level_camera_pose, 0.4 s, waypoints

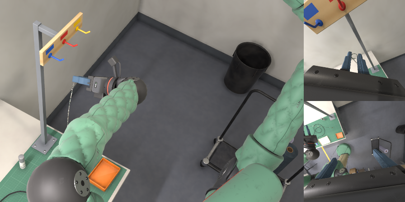R 267 697 1008, 0 100 0, 51 0 86, 110. L -53 989 805, -83 38 41, 56 62 56, 18. Camera 2378, 15 79 60, 98 -19 0
R567674502500600500551500586110 L487747451417538541556562556018

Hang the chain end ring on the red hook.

L490722455417538541552525581009
